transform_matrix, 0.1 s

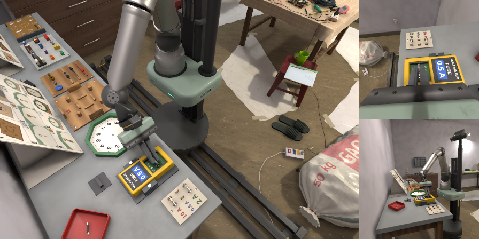R 442 381 57, 2 68 -73, 100 -3 0, 5. Camera 598 686 697, -40 -45 -80, -73 68 -2
matrix: 0.025 0.999 0.022 0.442 0.732 -0.034 0.680 0.381 0.680 -0.001 -0.733 0.057; gripper: 0.005

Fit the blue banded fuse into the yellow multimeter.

matrix: 0.026 0.999 0.022 0.442 0.733 -0.034 0.680 0.381 0.680 -0.001 -0.733 0.054; gripper: 0.000
